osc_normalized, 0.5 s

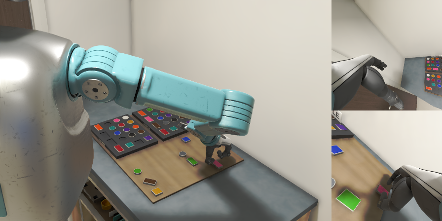R 369 -534 26, 0 0 -100, 66 -75 0, 15, tips 17 26 107, 17 68 108, 7 44 74. L 473 -8 598, 0 0 -100, -100 0 0, 96, tips 15 12 123, 21 -106 124, 4 -106 125. Base. Camera -668 -440 830, 86 7 -51, 10 -99 3

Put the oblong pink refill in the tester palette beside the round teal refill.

[-0.006, -0.004, -0.080, 0.000, 0.000, -0.013, 0.70, 0.000, 0.000, 0.000, 0.000, 0.000, 0.000, 0.000, 0.000, 0.000, 0.000, 0.000, 0.000, 0.000, 0.000, 0.000, -1.00, 0.000, 0.000, 0.000, 0.000, 0.000, 0.000, 0.000, 0.000, 0.000, 0.000, 0.000, 0.000]
